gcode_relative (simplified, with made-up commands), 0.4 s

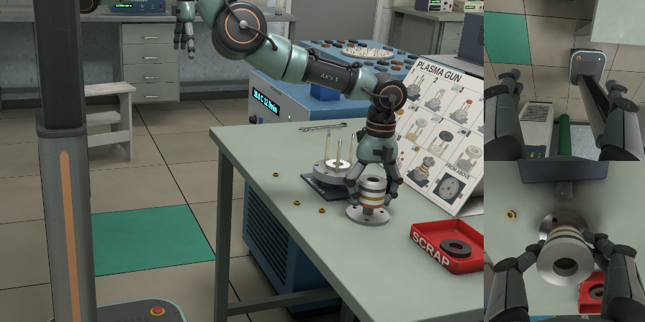R 497 -465 45, 0 0 -100, 100 -1 0, 50, tips 0 -34 145, 12 33 146, -12 33 146. L 277 289 225, -1 0 -100, 0 -100 0, 126, tips 0 75 145, 12 -74 147, -12 -74 147. Base. Camera -148 -1393 554, 32 87 -37, 94 -33 4

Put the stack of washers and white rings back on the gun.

T1 G91 G1 X-0.6 Y0.5 Z13.8 A0.0 B0.0 C0.0 S34.9
T2 G91 G1 X-0.4 Y0.1 Z0.0
